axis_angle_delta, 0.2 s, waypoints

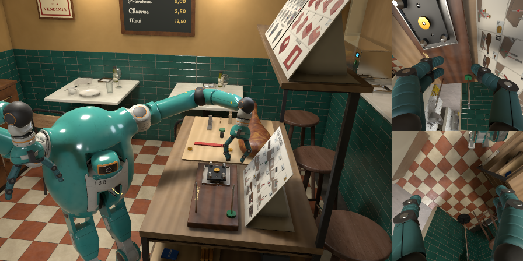R 301 -321 1194, 0 0 -100, 0 100 0, 126, tips 0 -75 146, 12 74 147, -12 74 147. L 448 459 1059, 7 -29 -96, 91 41 -6, 48, tips 0 33 146, 12 -32 147, -12 -32 147. Base. Camera 1231 -523 1767, -66 62 -42, 68 73 1

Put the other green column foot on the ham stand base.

right position: 0.0 0.0 0.0; rotation: 0.97 0.16 0.20 0.1; index: 0.0 0.0 0.0; middle: 0.0 0.0 0.0
left position: -4.1 3.0 -2.1; rotation: 0.96 0.22 -0.20 2.6; gripper: 4.8; thumb: 0.0 0.0 0.0; index: 0.0 -0.1 0.0; middle: 0.0 0.0 0.0
base: 0.0 0.1 0.0
